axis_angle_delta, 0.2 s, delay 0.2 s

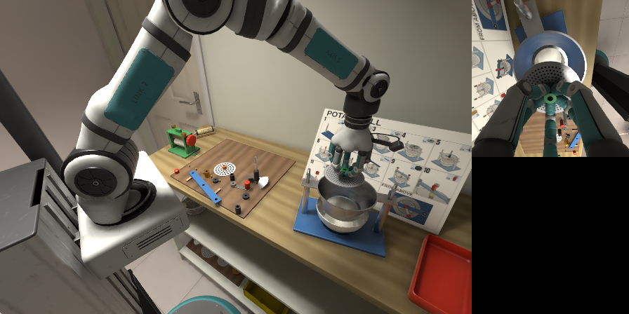R 622 -217 1235, 0 1 -100, -73 68 1, 14, tips 0 -15 145, 14 -5 145, 9 12 146, -9 12 145, -15 -5 146. Base. Camera 96 -456 1650, 44 70 -56, 81 -58 -10

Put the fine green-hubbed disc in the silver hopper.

position: 0.5 -1.8 -8.3; rotation: -0.80 -0.59 -0.04 0.5; gripper: 0.1; thumb: 0.0 1.0 -0.5; index: -1.5 0.3 -0.9; middle: -1.1 -1.2 -0.9; ring: 0.9 -1.2 -0.9; little: 1.5 0.5 -0.9
base: 0.0 0.0 0.0
